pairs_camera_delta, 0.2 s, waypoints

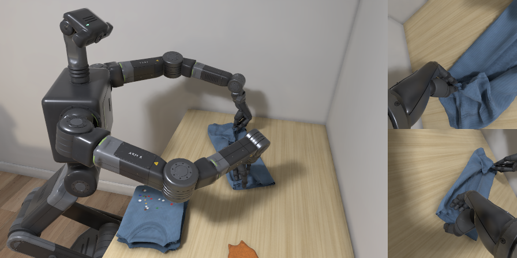R 179 198 1114, 7 94 32, -22 -30 93, 47, tips 15 16 124, 21 78 126, 4 78 125, -12 78 121, -28 80 109. L 203 -8 1397, -41 76 50, -91 -37 -19, 0, tips 14 -40 125, 22 -53 126, 5 -50 125, -13 -47 121, -27 -48 110. Base. Camera 791, -1 -84 -54

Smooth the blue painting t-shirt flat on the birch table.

R: position x=+0 y=+1 z=+0 rotation rx=-0.2 ry=+0.0 rz=+0.0 grip=-1 thumb thumb_x=+0 thumb_y=+0 thumb_z=+0 index index_x=+0 index_y=+0 index_z=-1 middle middle_x=+0 middle_y=+0 middle_z=+0 ring ring_x=+0 ring_y=+0 ring_z=+0 little little_x=+0 little_y=+0 little_z=+0 | L: position x=+3 y=-2 z=+5 rotation rx=+0.0 ry=-1.0 rz=-1.2 thumb thumb_x=+6 thumb_y=-41 thumb_z=-22 index index_x=-3 index_y=+24 index_z=-11 middle middle_x=+0 middle_y=+10 middle_z=-6 ring ring_x=+0 ring_y=+0 ring_z=+0 little little_x=+0 little_y=+0 little_z=+0 | base forward=+0 left=+0 turn_left=+0.0
